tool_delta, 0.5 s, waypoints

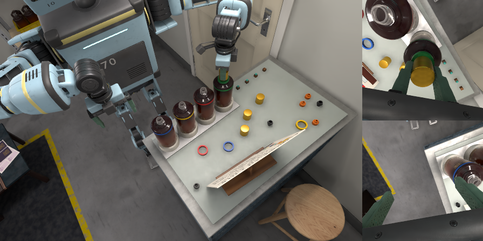R -308 622 412, 0 100 1, 89 -1 46, 110. L 76 674 612, 0 100 0, 23 0 97, 35. Base. Camera 910, -12 85 51, 99 14 0

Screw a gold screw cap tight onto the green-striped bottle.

R500500499 L500500504501500628490
